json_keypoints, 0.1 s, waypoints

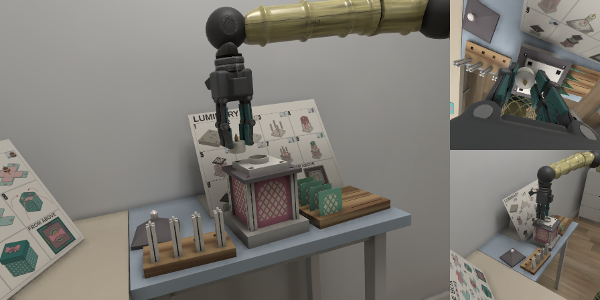R 667 106 220, 0 1 -100, 0 -100 -1, 35. Camera 30 365 335, 92 -33 -20, -36 -93 -10
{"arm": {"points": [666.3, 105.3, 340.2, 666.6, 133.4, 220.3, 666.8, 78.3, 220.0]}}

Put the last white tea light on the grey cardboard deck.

{"arm": {"points": [653.8, 74.4, 344.0, 654.2, 99.6, 224.0, 654.4, 48.6, 224.1]}}
